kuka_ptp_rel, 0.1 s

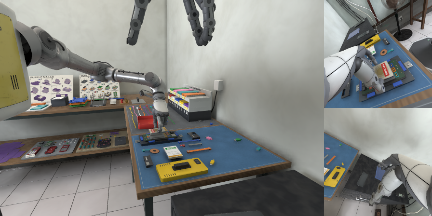R joints 94 53 -54 116 -104 101 -101, 514 -68 409, 0 0 -100, 100 0 0, 104, tips 9 -10 133, 25 112 135, 7 113 135, -11 113 131. L joints 19 73 -29 108 105 -64 -50, 493 386 52, -11 -3 -99, -27 96 0, 31, tips 14 -18 125, 17 -82 124, 7 -48 68, -11 -46 60. Torso joints 742. Base. Camera 491 -381 364, 4 97 -25, 100 -4 -2

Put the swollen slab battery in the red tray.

L: PTP_REL {A1 0.03, A2 0.14, A3 0.10, A4 0.16, A5 0.10, A6 -0.04, A7 0.14}
L: GRIP(15.7)
